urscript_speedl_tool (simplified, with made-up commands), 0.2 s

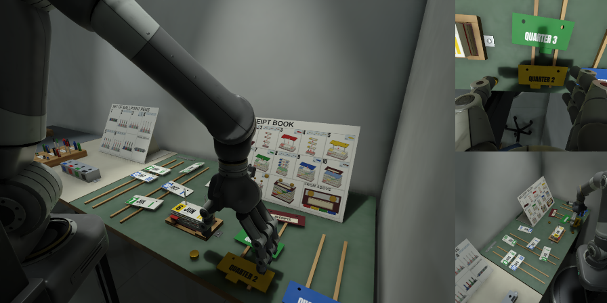R 5 373 412, 0 100 0, 85 0 -53, 138, tips 0 -82 176, 30 80 178, 0 80 178, -30 79 179. Base. Camera 449, -1 35 94, 100 3 0

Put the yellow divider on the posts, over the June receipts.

speedl(in_tool([-0.029, 0.074, 0.085, 0.00, 0.00, 0.00]), a=5)
rq_move(23)
set_thumb([0.000, 0.000, 0.000])
set_index([0.000, 0.000, 0.000])
set_middle([0.000, 0.000, 0.000])
set_ring([0.000, 0.000, 0.000])
set_base([0.000, 0.000, 0.00])
